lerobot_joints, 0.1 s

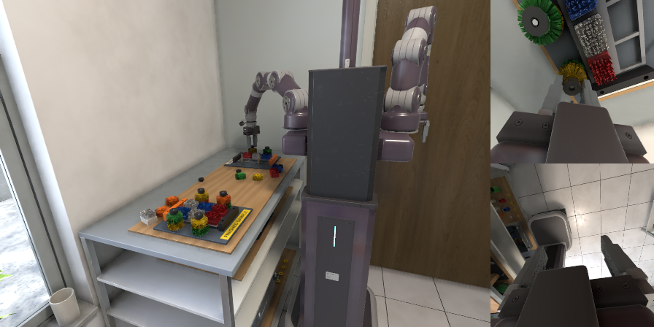R joints 20 6 28 126 0 20 -20, 307 -277 191, 0 0 -100, 0 -100 0, 94. L joints 44 57 19 58 0 46 -169, 432 545 90, 0 0 -100, -82 58 0, 33. Torso joints 784. Base. Camera -1042 -30 494, 87 37 -31, 38 -92 -5
{"right_j1.pos": 19.9, "right_j2.pos": 6.1, "right_j3.pos": 28.1, "right_j4.pos": 125.6, "right_j5.pos": 0.1, "right_j6.pos": 20.2, "right_j7.pos": -19.9, "right_grip.pos": 100, "left_j1.pos": 44.0, "left_j2.pos": 56.9, "left_j3.pos": 19.3, "left_j4.pos": 58.0, "left_j5.pos": 0.3, "left_j6.pos": 45.6, "left_j7.pos": -169.4, "left_grip.pos": 35, "t1.pos": 784.1, "forward.pos": 0.0, "left.pos": 0.0, "turn_left.pos": 0.0}

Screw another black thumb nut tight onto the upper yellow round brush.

{"right_j1.pos": 19.9, "right_j2.pos": 6.1, "right_j3.pos": 28.1, "right_j4.pos": 125.6, "right_j5.pos": 0.1, "right_j6.pos": 20.2, "right_j7.pos": -20.0, "right_grip.pos": 100, "left_j1.pos": 43.9, "left_j2.pos": 57.1, "left_j3.pos": 19.3, "left_j4.pos": 57.9, "left_j5.pos": 0.3, "left_j6.pos": 45.5, "left_j7.pos": -168.3, "left_grip.pos": 46, "t1.pos": 784.0, "forward.pos": 0.2, "left.pos": -0.1, "turn_left.pos": 0.0}
